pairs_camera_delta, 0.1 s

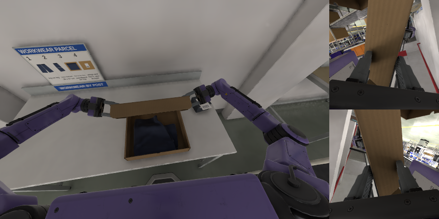R 114 -41 587, -91 40 -9, 40 92 -2, 48. L -243 3 556, 98 16 8, 15 -99 6, 48. Base. Head -6 54. Camera 740, 0 -58 -81

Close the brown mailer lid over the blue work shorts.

R: position x=+4 y=+34 z=+3 rotation rx=+7.2 ry=-0.9 rz=+0.0 | L: position x=+5 y=+34 z=+3 rotation rx=+7.0 ry=-0.6 rz=+1.7 grip=-1 | head pan=-0.1 tilt=+0.0
